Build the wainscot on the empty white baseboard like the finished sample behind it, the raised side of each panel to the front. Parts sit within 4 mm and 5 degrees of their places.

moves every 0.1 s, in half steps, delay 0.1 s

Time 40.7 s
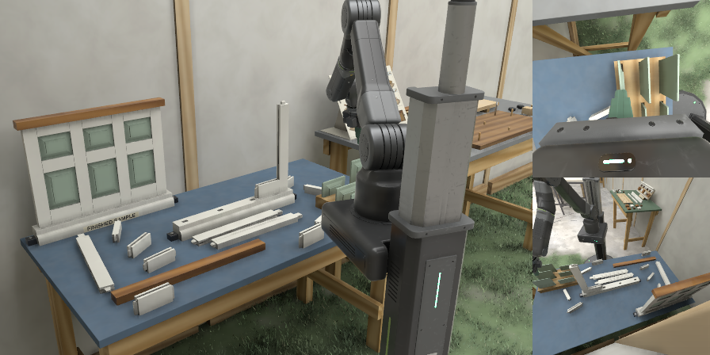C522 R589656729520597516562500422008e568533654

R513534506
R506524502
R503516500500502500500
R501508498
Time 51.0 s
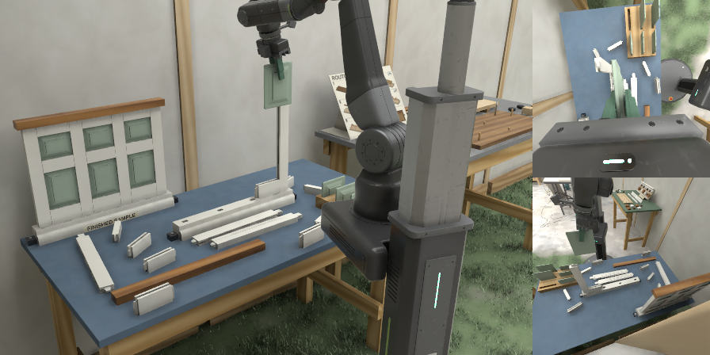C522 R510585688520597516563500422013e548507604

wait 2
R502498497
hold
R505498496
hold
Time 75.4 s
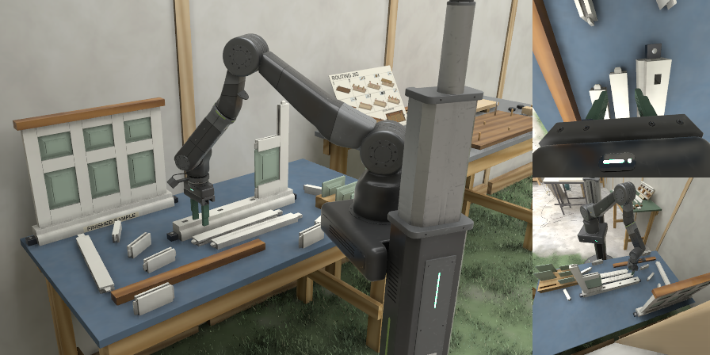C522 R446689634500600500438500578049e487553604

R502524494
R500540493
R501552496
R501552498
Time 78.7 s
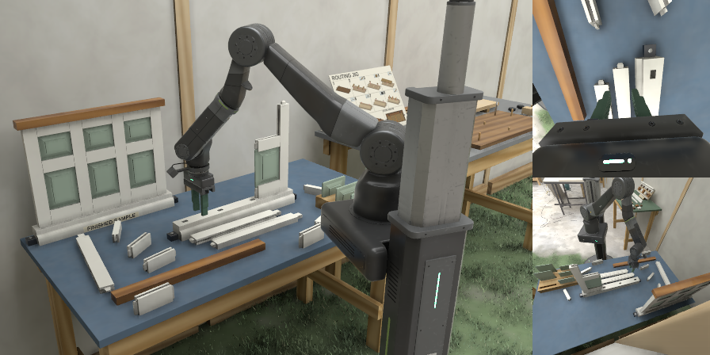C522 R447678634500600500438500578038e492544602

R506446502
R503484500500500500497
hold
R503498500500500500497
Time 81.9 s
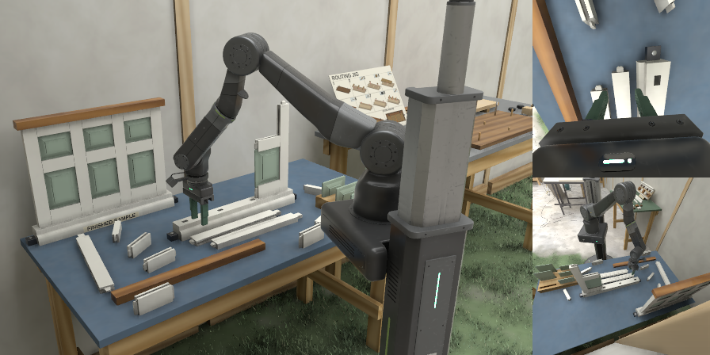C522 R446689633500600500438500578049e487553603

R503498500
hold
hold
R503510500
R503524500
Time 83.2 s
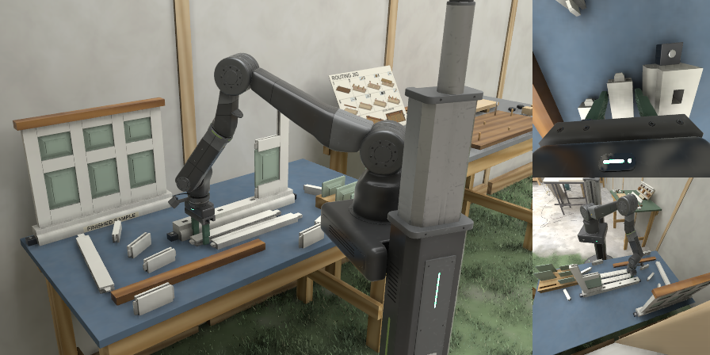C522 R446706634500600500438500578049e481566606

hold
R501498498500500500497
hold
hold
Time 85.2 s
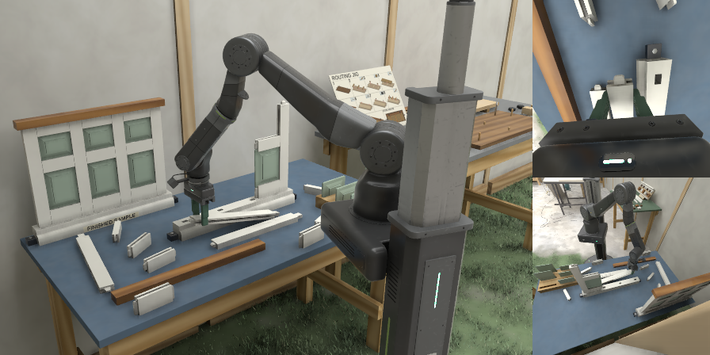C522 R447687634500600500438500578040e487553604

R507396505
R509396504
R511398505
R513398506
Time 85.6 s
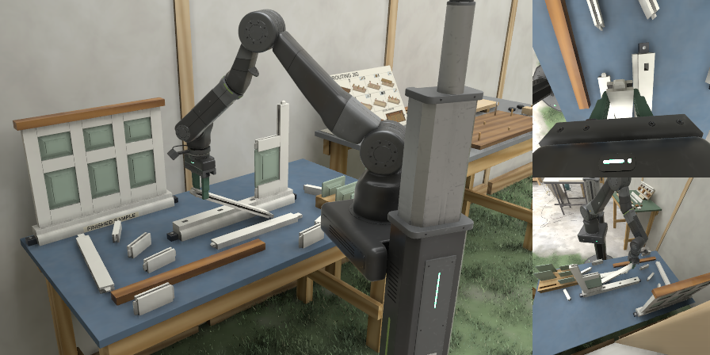C522 R448665635500600500438500578040e497538601

R513400509
R515404510
R513418509
R511434505
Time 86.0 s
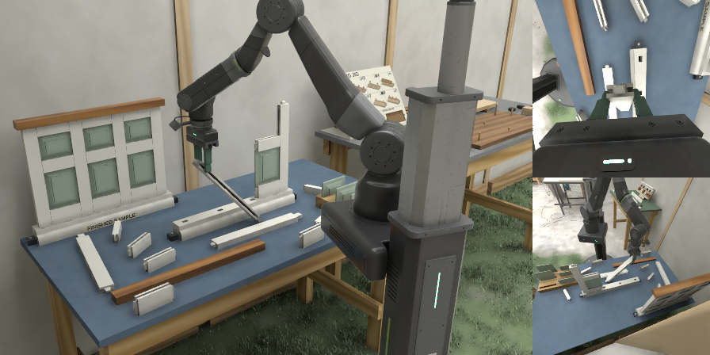C522 R451643637499600500438500578040e509526599

R508454503
R506472502
R504486501
hold
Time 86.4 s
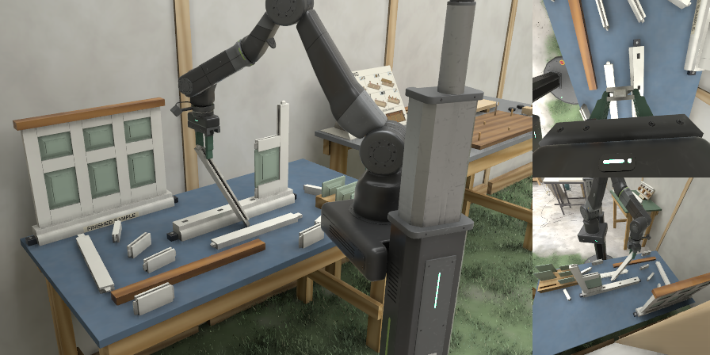C522 R452635638500600500438500578040e514521598

R503498500
R503498500
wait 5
R504498501500500500490
R504498501500500500490
R503500500500500500490
hold
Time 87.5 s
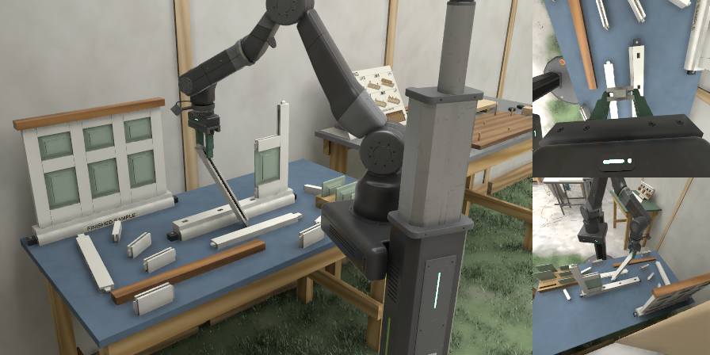C522 R452635638500600500438500578040e515521598

hold
hold
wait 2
R504482501
R505464503500502500500
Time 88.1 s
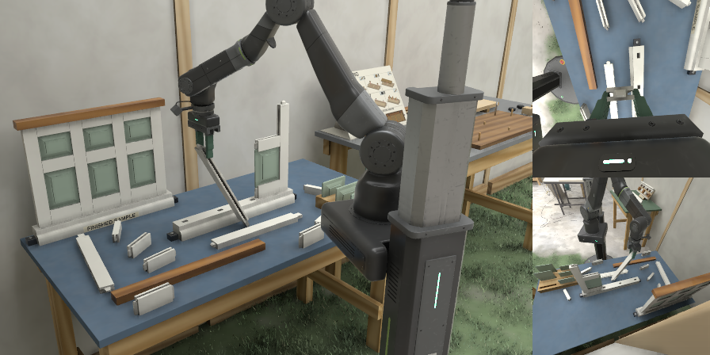C522 R452635638500600500438500578040e515521598

R509438511499514504500
R515420520497526508500
R526404533495542511500
R532396545492554514500
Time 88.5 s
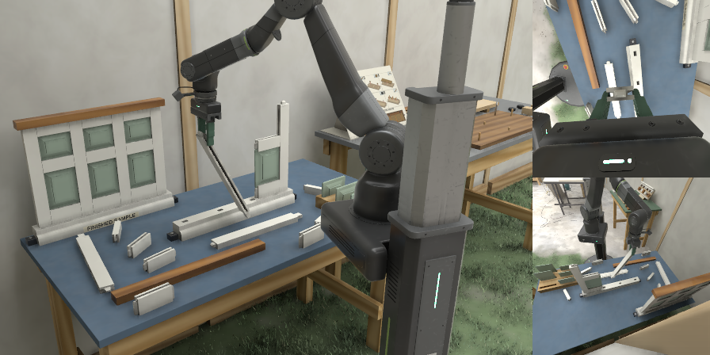C522 R454623641497600498446500584040e522516597

R537396552495558518500
R537402552496560519500
R535408554499562519500
R536410557501564520500
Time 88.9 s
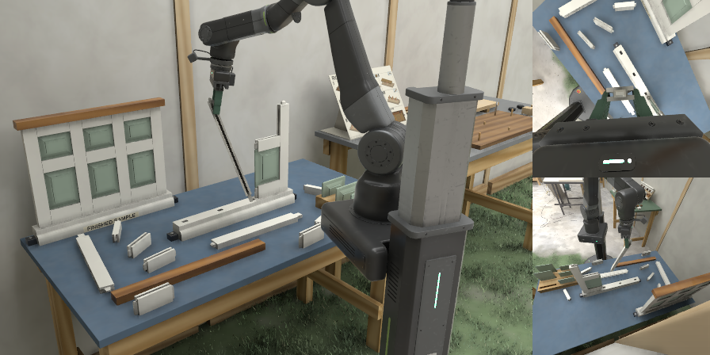C522 R461601652482598497487500599040e537509597

R538412558505564521500
R542412561506562519500
R546412566509562519500
R548412570510562517500
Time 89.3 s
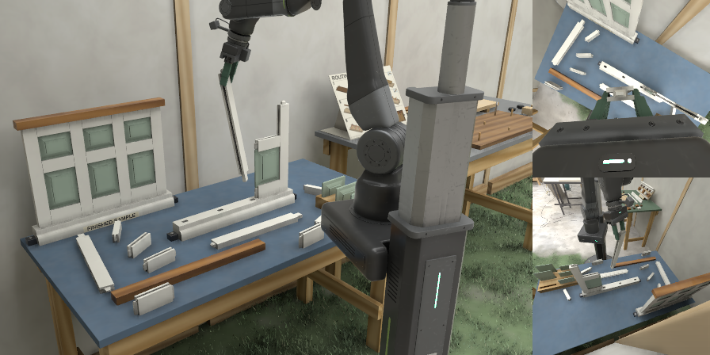C522 R469581665470595511535500594040e550504593

R551418570510556514500
R551430567509546511500
R548456558509534509500
R541480546507524505500
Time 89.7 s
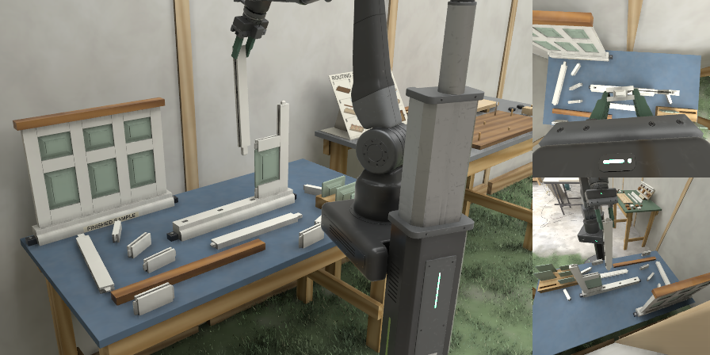C522 R480564680468589531570500571040e557502591

R528498529503512502500
R517510514
R509508504
R504502501
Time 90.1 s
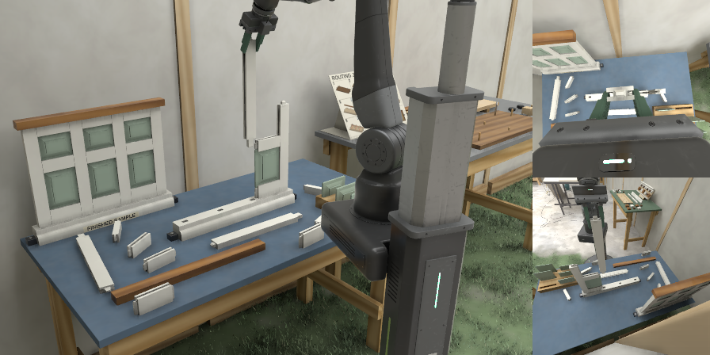C522 R486563688470588537578500563040e558502592

R501498498
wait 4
R502498497
hold
hold
hold
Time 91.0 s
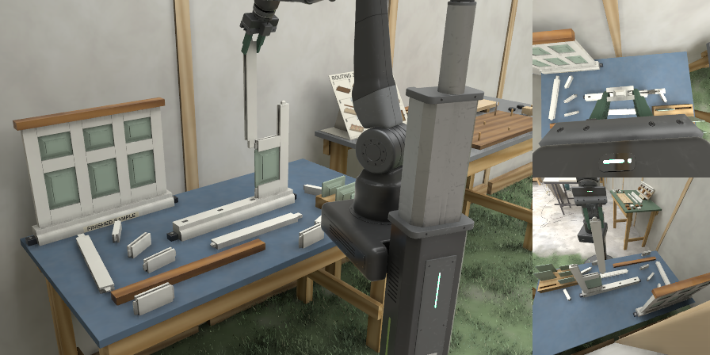C522 R486563688470588537578500563040e558502592

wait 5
R503500502
R503504507
R502510504
R502516501
R503516500
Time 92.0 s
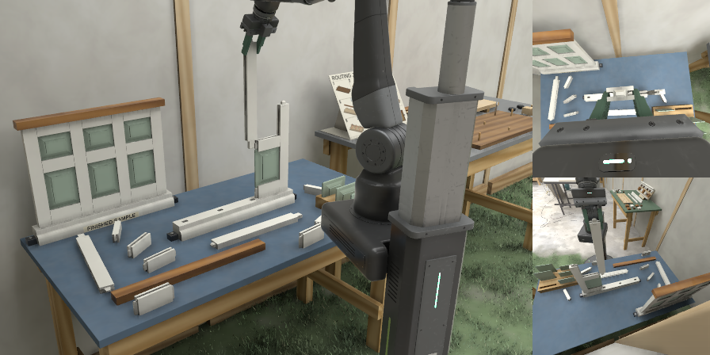C522 R486565689470588537578500563040e558502593

R503514500
R502512497
R502512497
R501512498
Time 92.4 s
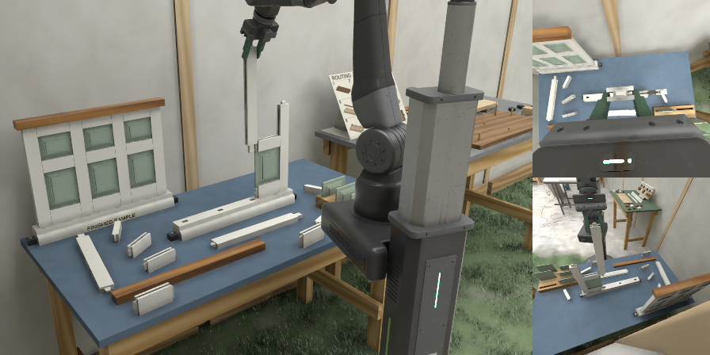C522 R486569689470588537578500563040e557502593

R503516500
R503522500
R503526500
R501538498
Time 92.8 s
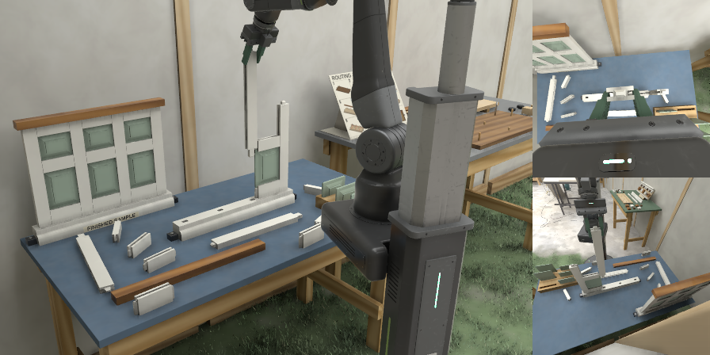C522 R486573689470588537578500563040e557502594

R501552498
R501570498
R503582500
R503586500
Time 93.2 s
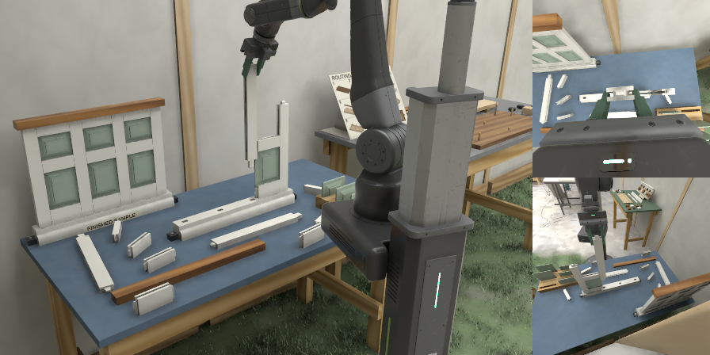C522 R486585689470588537578500563040e554503596

R503582500
R502572497
R502556497
R501536498
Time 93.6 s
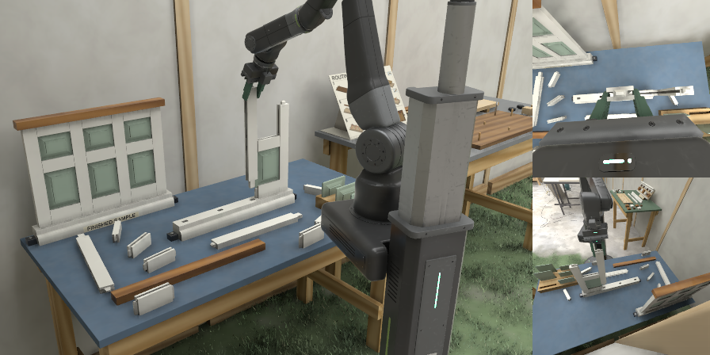C522 R486603689470588537578500563040e549506601

R503524500
R507518500
R509516501
R507514500
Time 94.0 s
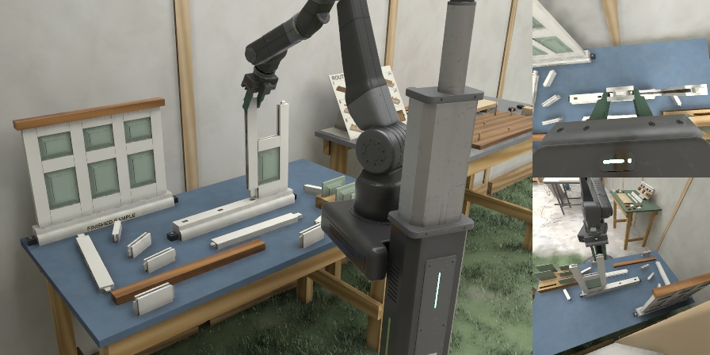C522 R486610690470588537578500563040e546507604

R506512499
R504512498
R501514498
R501518498
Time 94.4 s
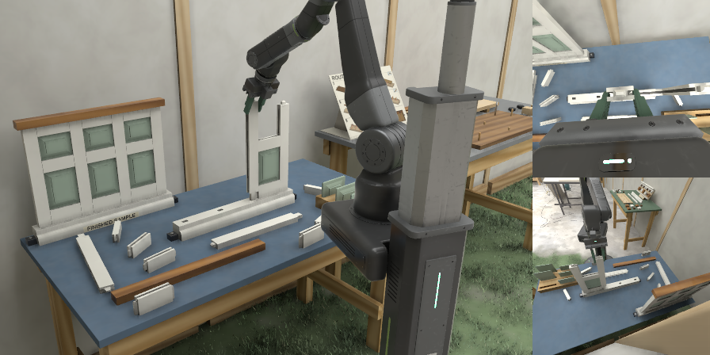C522 R487614690469588537578501563040e545508605

R501522498
R504522498
R504520498
R503514500
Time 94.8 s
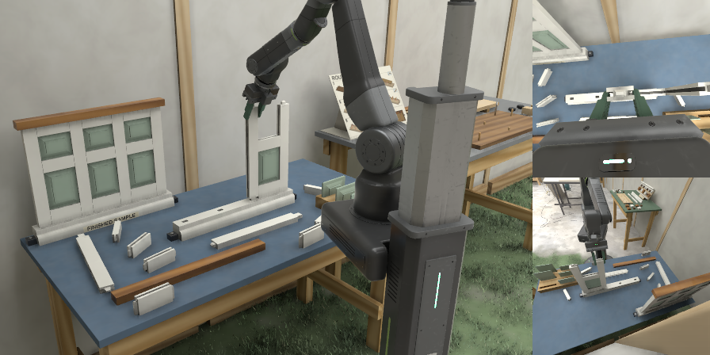C522 R487619690470588537578500563040e543509607

R501510498
R501504498501500498500
hold
hold
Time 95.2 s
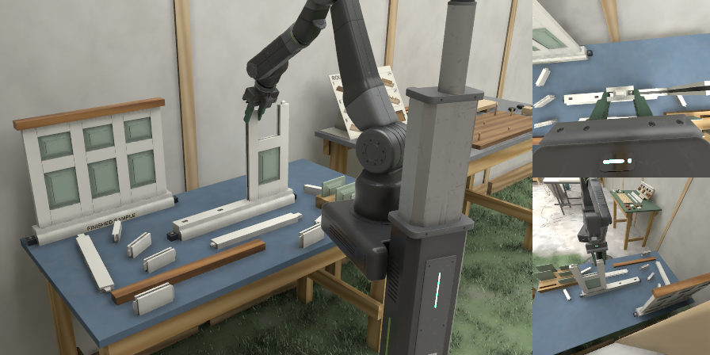C522 R487621690470588537578500563040e542510608

R503504500500500500515
hold
hold
hold
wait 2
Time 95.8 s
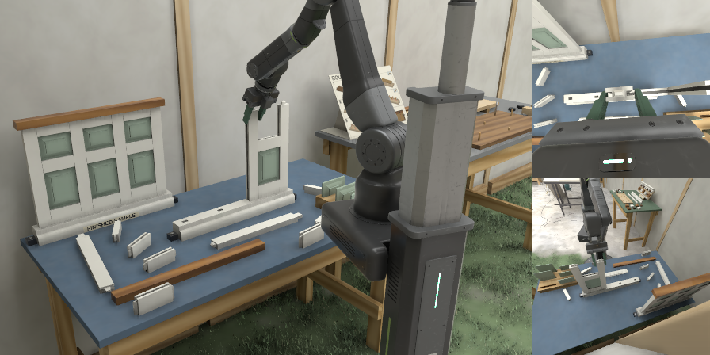C522 R487621690470588537578500563055e542510608

R504494498
R505482496
R507466493
R511448488
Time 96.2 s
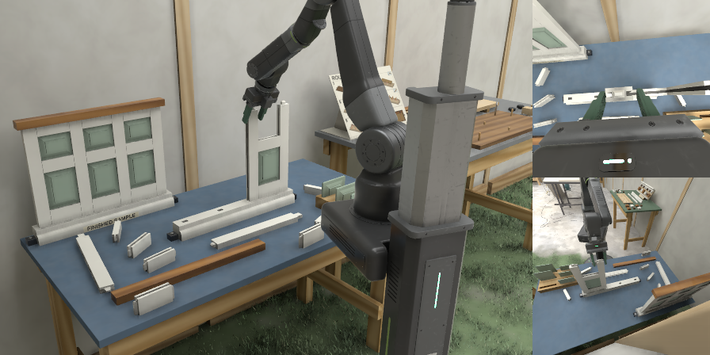C522 R487620690470588537578500563055e543509607

R518438485500502500500
R533450494498506499500
R554474503497512498477
R575502516497524498500
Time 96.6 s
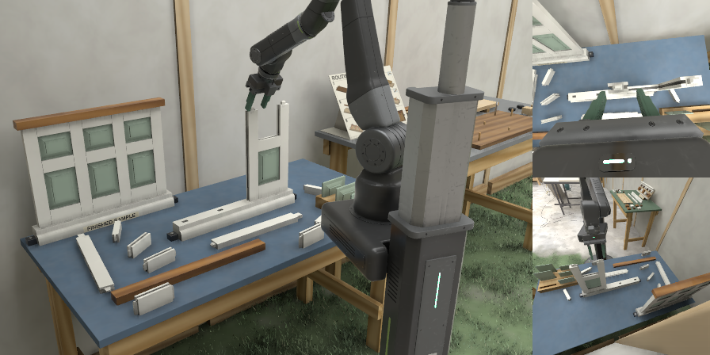C522 R491609688471588538579500561055e550506601

R592526523495534497500
R604546529491546496500
R611558534489554495500
R611566534489560495500
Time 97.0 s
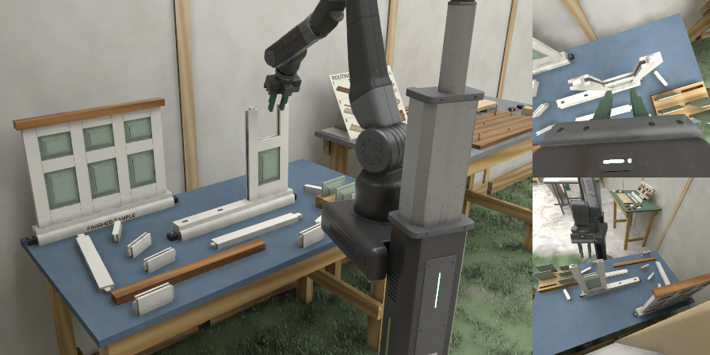C522 R510614693482590539592501540032e553505603

R608570531488564496500
R604572529488564499500
R600574528487564501500
R594580526486564502500
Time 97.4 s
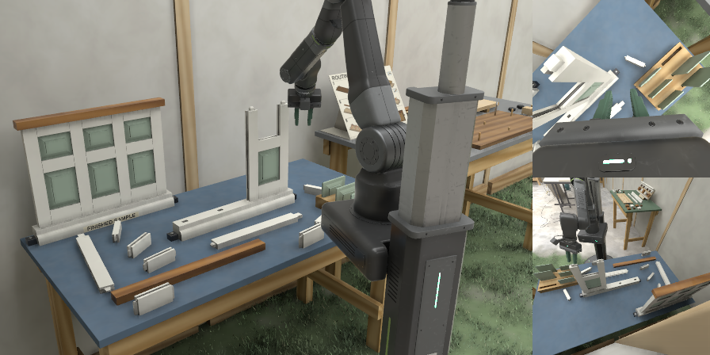C522 R534629700502594534600501494032e552510616

R586588524488564504500
R579596519489562505500
R571600518492558504500
R554600513492548504500
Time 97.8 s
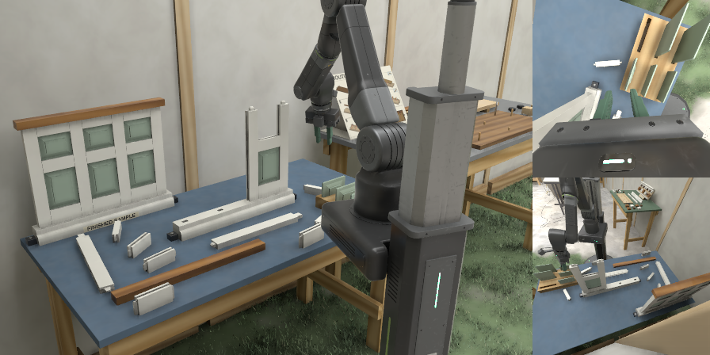C522 R553649705512597521585501448032e552521635

R536592508494538505500
R522576503498528503500
R512560501499518502500
R503540500
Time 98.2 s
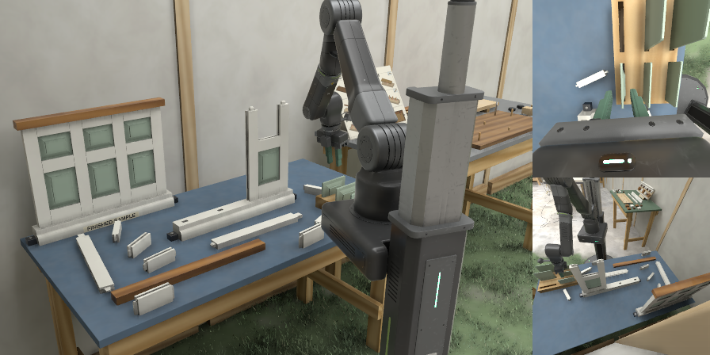C522 R562669708514598512565500424032e553534651

R501526498502502501500
hold
R501502498500500500500
hold
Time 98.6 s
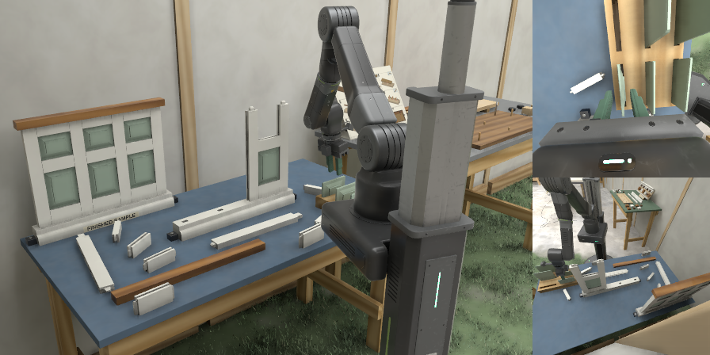C522 R563676708514598511562500422032e552539655

hold
hold
hold
R498498499
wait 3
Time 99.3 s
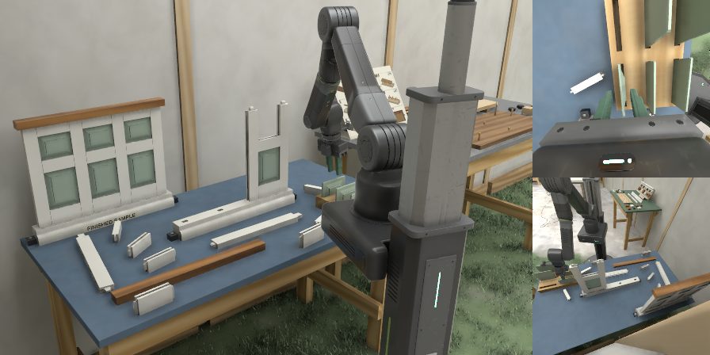C522 R562676708514598511562500422032e552539655

R501510498
R500526497
R500544497
R501556496
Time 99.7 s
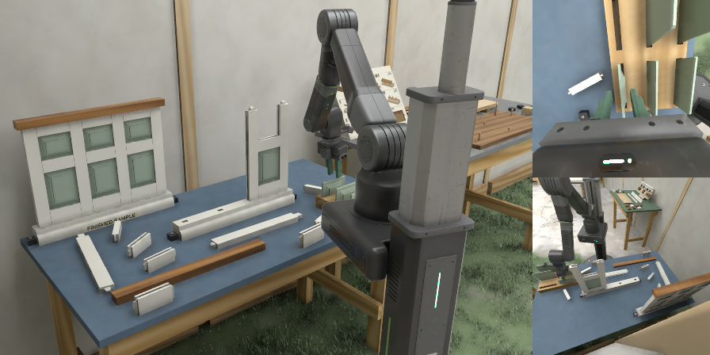C522 R562680708514598511562500422032e552541657

R501556496
R501548496
R501536496
R500524497
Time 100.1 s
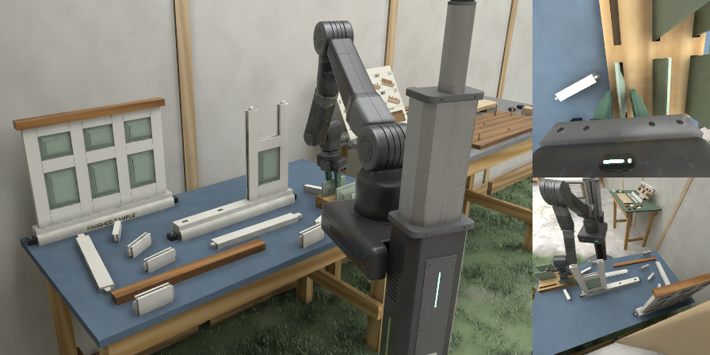C522 R562692707514598511562500422032e550550663

hold
R500502497
hold
R501498498500500500468
hold
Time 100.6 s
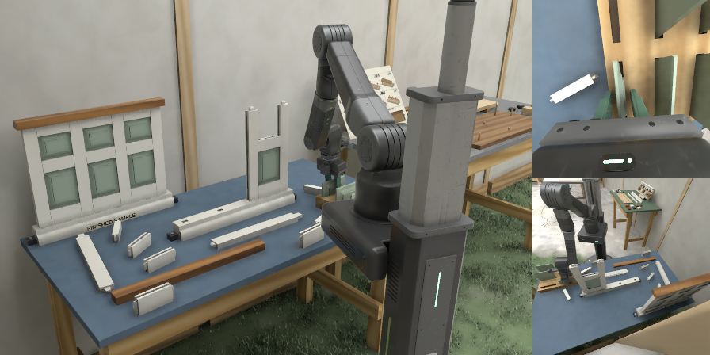C522 R562694707514598511562500422032e549552664

hold
hold
hold
hold
hold
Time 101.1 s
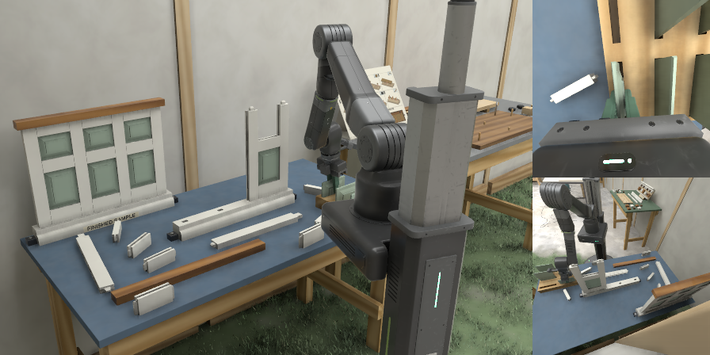C522 R562694707514598511562500422013e550552664

hold
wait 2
R498486499
R500474497
R501466498
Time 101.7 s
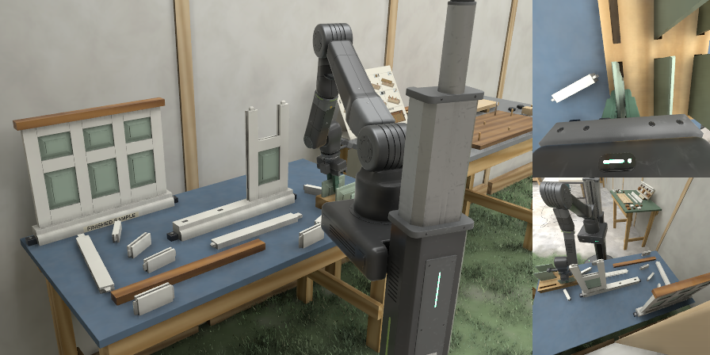C522 R562692707514598511562500422013e550551664

R501462498
R500454497
R497444498
R489428492
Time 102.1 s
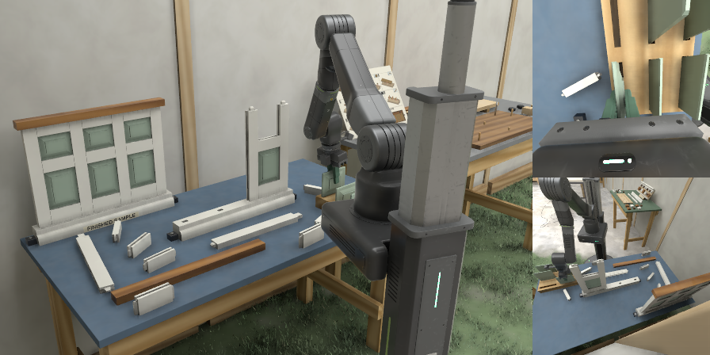C522 R562683707514598511562500422013e551545659

R479414485
R467404477
R460402474
R455404471
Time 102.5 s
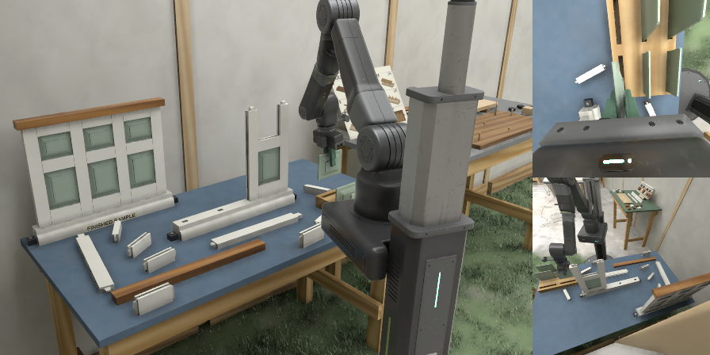C522 R557664704514598511562500422013e551532648

R451406468
R450408467
R450408467
R448408466
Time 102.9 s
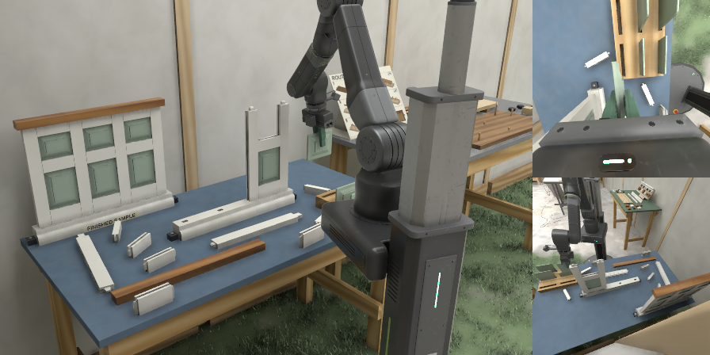C522 R546643697514598511562500422013e549519631

R446410465
R445412467
R444410468
R443410473
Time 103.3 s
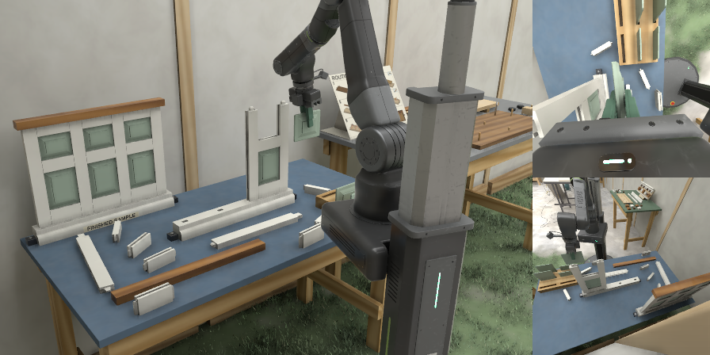C522 R533624690514598511562500422013e550511616

R441412476
R438418484
R437424493
R445442505
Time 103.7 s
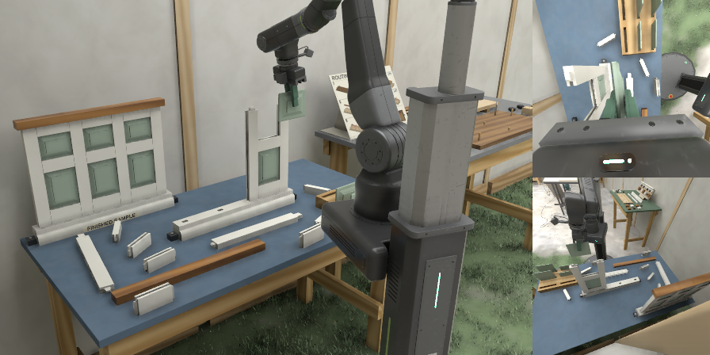C522 R520605686514598511562500422013e551507606

R454460514
R469478517
R481490513
R493498507502500501500
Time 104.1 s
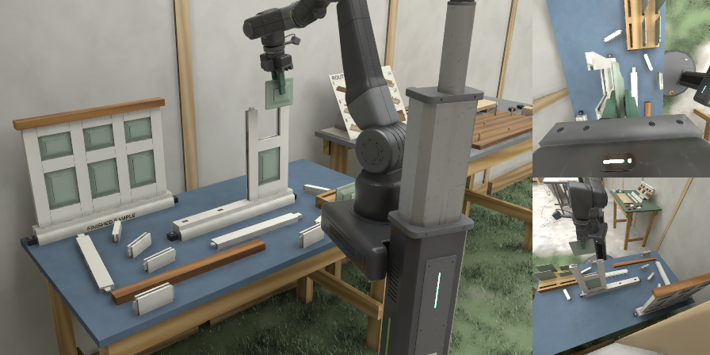C522 R511597689514598511562500422013e547508607

hold
R504498498
hold
hold
hold
